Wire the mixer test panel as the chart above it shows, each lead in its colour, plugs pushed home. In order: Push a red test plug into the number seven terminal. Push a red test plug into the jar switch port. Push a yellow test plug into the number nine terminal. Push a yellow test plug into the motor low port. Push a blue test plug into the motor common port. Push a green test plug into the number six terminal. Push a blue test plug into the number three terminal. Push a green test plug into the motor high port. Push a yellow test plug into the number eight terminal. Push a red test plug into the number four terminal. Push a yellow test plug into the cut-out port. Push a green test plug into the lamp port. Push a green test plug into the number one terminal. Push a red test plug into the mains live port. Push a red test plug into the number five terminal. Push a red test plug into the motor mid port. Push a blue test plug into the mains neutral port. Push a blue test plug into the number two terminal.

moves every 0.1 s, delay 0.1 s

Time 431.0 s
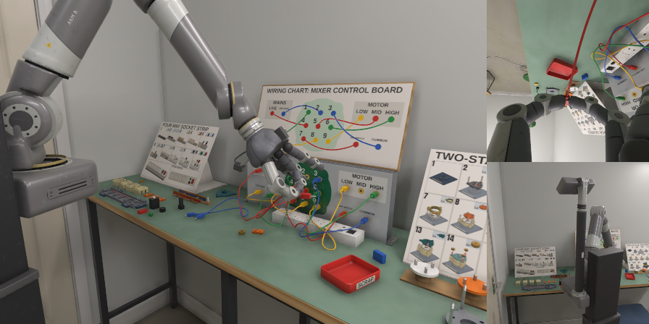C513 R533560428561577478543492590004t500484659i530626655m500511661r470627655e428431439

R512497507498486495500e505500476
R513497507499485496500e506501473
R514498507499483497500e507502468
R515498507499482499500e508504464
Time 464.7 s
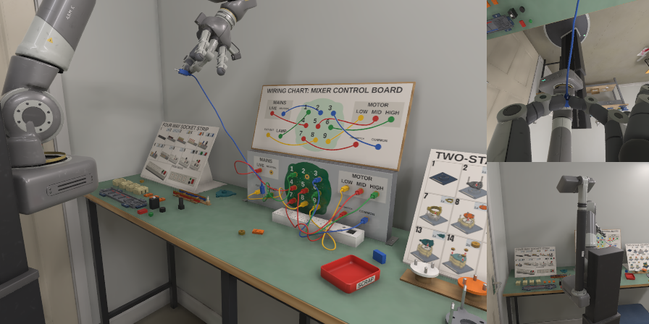C513 R463486475449577462554495416004t500484659i530625657m500511660r470616664e413422451

R500472500e497477499
R500474500e497477499
R500476500e499478499
R501478500e500479500
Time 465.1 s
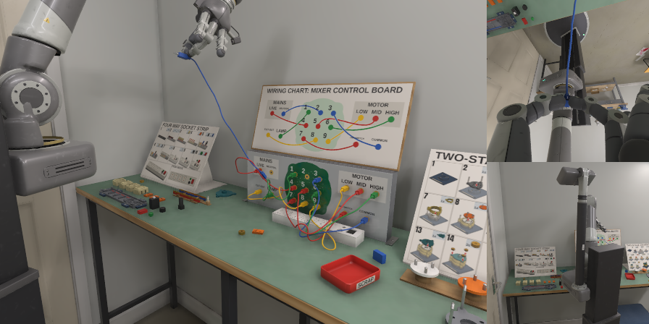C513 R463473475450578463554495416004t500484659i530625657m500511660r470616665e413411451

R501477500e499478500
R500478500e500479500
R499477500e500478499
R500478500e500478499
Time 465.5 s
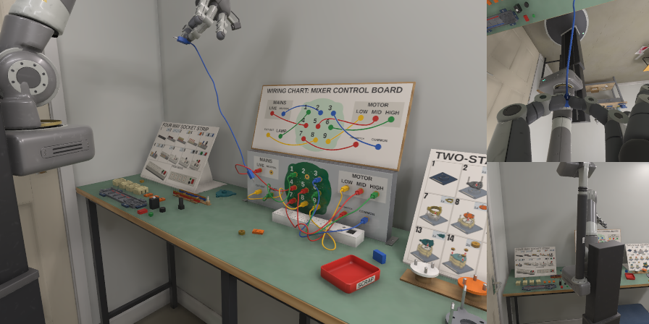C513 R463465475449578463554495416004t500484659i530625657m500511660r470616665e413401451

R500477500e499478500
R500477500e499478500
R500477501e500479500
R500481501e502480500
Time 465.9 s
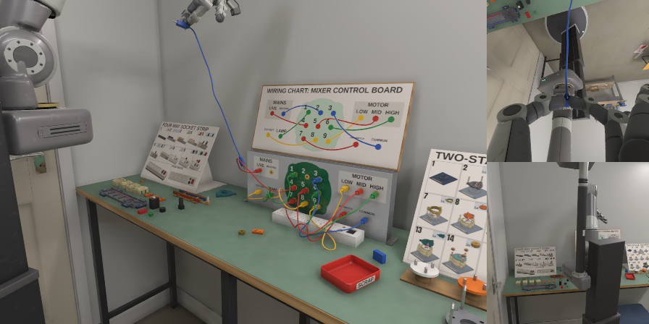C513 R463453475449578463554495416004t500484659i530625657m500511660r470616665e413391451

R501486500e503483501
R501493500e501491500
hold
hold
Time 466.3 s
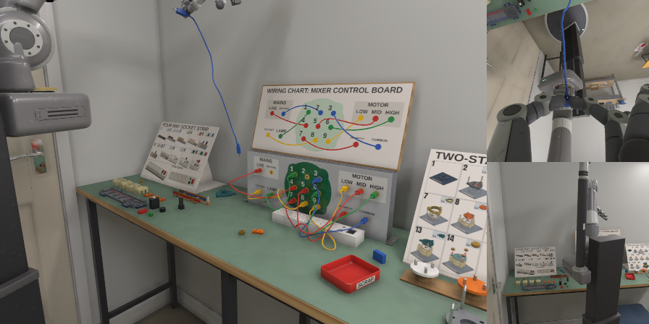C513 R463450475449577462554495416004t500484659i530625657m500511660r470616665e414387451

hold
hold
hold
hold
